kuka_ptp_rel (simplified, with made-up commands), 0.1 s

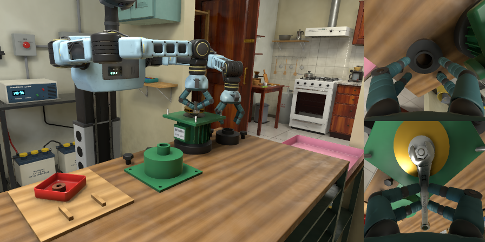R joints 95 3 -91 67 -85 91 -155, 511 35 1050, 0 0 -100, 79 62 0, 7, tips 19 -12 108, 19 12 108, -19 12 108, -19 -11 107. L joints 88 49 -94 89 -91 84 -94, 527 257 978, 0 0 -100, -69 -72 0, 54, tips 18 35 131, 19 -35 131, -19 -35 131, -19 35 131. Torso joints 751. Base. Camera 1072 -701 1253, -63 74 -25, 76 65 3

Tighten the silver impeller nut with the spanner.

R: PTP_REL {A1 0.04, A2 0.95, A3 -0.01, A4 1.72, A5 0.08, A6 -0.10, A7 4.21}
R: GRIP(0.0)
L: GRIP(54.2)
